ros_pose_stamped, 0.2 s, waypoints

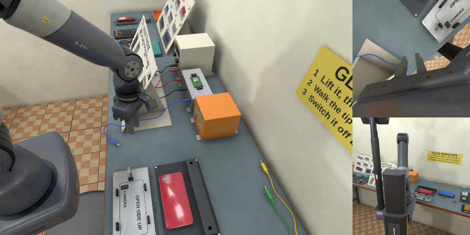R 379 48 109, -8 -4 -100, -73 -68 9, 24. Base. Camera 311 -378 602, 31 60 -74, 89 -46 0
pose: {position: {x: 0.3795, y: 0.0483, z: 0.1095}, orientation: {x: 0.915, y: -0.401, z: -0.027, w: 0.035}}
gripper: {position: 0.0239}
base: {forward: 0.0000, left: 0.0000, turn_left: 0.000}

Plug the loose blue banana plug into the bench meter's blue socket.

pose: {position: {x: 0.3458, y: 0.0757, z: 0.0882}, orientation: {x: 0.903, y: -0.429, z: -0.020, w: 0.021}}
base: {forward: 0.0000, left: -0.0002, turn_left: 0.000}
